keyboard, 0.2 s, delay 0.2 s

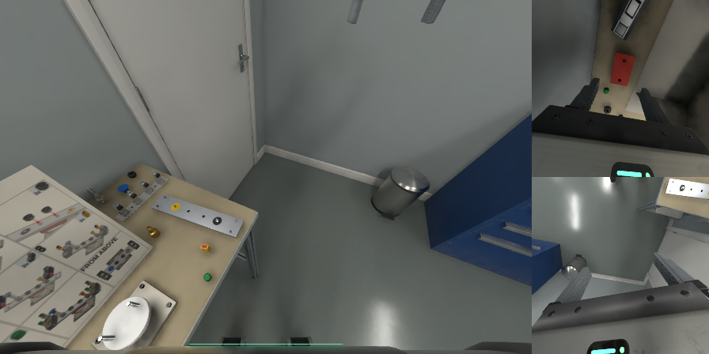R 198 39 375, 0 100 0, -100 0 0, 110. L -657 387 35, -1 100 -3, 93 0 -37, 71. Base. Head 0 49. Camera 1355, 0 75 66, 100 0 0

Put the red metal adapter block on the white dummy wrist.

L> f2
